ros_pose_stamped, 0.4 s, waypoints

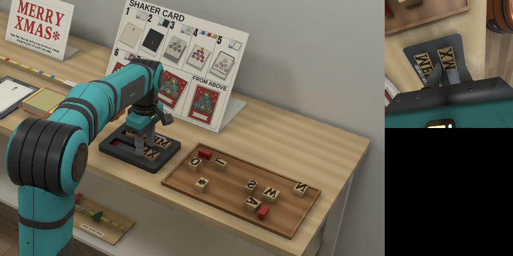R 678 242 845, 0 0 -100, -100 -9 0, 38. Camera -375 -634 1923, 66 46 -59, 59 -81 4
pose: {position: {x: 0.6782, y: 0.2423, z: 0.8451}, orientation: {x: 0.738, y: -0.674, z: 0.000, w: 0.002}}
gripper: {position: 0.0378}

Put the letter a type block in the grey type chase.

pose: {position: {x: 0.6811, y: 0.1619, z: 0.8745}, orientation: {x: 0.588, y: -0.809, z: -0.002, w: 0.001}}
